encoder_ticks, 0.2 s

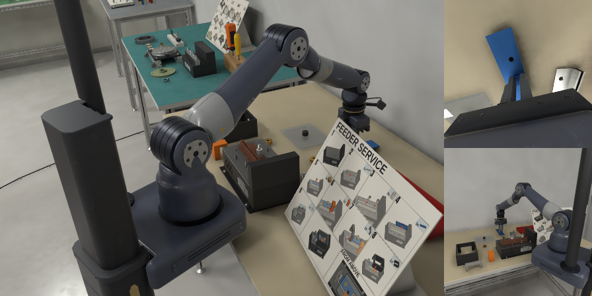R joints 4 71 47 0 63 19, 679 -39 880, 0 0 -100, -39 -92 0, 11. Torso joints 582. Base. Camera -449 -792 1629, 54 69 -48, 75 -66 -10
2090,2853,2577,2050,2760,2267,11,582,0,0,2048

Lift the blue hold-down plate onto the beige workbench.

2090,2864,2578,2050,2747,2266,0,582,0,0,2048
